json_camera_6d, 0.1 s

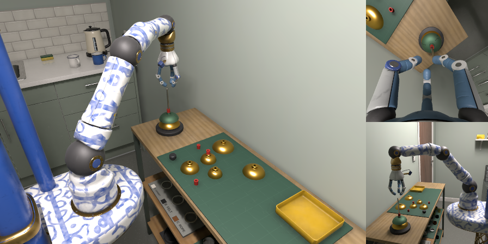R -59 -176 1184, 4 86 50, -71 -33 63, 27, tips 0 -21 147, 19 11 147, -19 11 146. Base. Camera 706, -3 -86 -51
{"arm": {"position": [-0.059, -0.176, 1.184], "rotation": [-0.707, 0.382, -0.595, -0.706, -0.330, 0.627], "gripper": 0.027, "thumb": [0.000, -0.021, 0.147], "index": [0.019, 0.011, 0.147], "middle": [-0.019, 0.011, 0.146]}, "base": [0.000, 0.000, 0.000]}

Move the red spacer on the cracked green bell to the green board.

{"arm": {"position": [-0.075, -0.184, 1.198], "rotation": [-0.684, 0.391, -0.616, -0.729, -0.331, 0.599], "gripper": 0.026, "thumb": [0.000, -0.021, 0.146], "index": [0.019, 0.011, 0.146], "middle": [-0.019, 0.011, 0.147]}, "base": [0.000, 0.000, 0.000]}
